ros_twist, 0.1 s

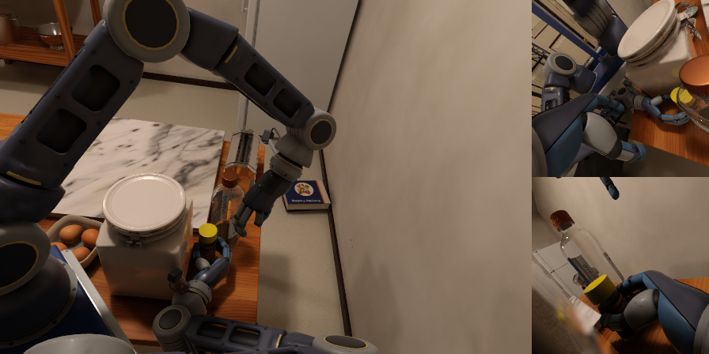R 556 106 800, 40 91 -9, 91 -40 0, 37, tips 13 13 104, 18 63 105, 3 63 105, -11 61 103. L 591 8 954, 0 0 -100, 100 9 0, 64, tips 12 -1 104, 20 -77 105, 5 -77 105, -9 -34 55. Camera 227 -305 1487, 58 48 -66, 72 -68 13

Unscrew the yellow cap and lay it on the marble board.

right_twist: {linear: {x: 0.000, y: 0.000, z: 0.000}, angular: {x: 0.00, y: 0.00, z: 0.00}}
right_gripper: {position: 0.021}
right_thumb: {thumb_x: 0.000, thumb_y: 0.000, thumb_z: 0.000}
right_index: {index_x: 0.000, index_y: 0.000, index_z: 0.000}
right_middle: {middle_x: 0.000, middle_y: 0.000, middle_z: 0.000}
right_ring: {ring_x: 0.000, ring_y: 0.000, ring_z: 0.000}
left_twist: {linear: {x: 0.000, y: 0.000, z: 0.000}, angular: {x: 0.00, y: 0.00, z: 0.00}}
left_gripper: {position: 0.064}
left_thumb: {thumb_x: 0.000, thumb_y: 0.000, thumb_z: 0.000}
left_index: {index_x: 0.000, index_y: 0.000, index_z: 0.000}
left_middle: {middle_x: 0.000, middle_y: 0.000, middle_z: 0.000}
left_ring: {ring_x: 0.000, ring_y: 0.000, ring_z: 0.000}
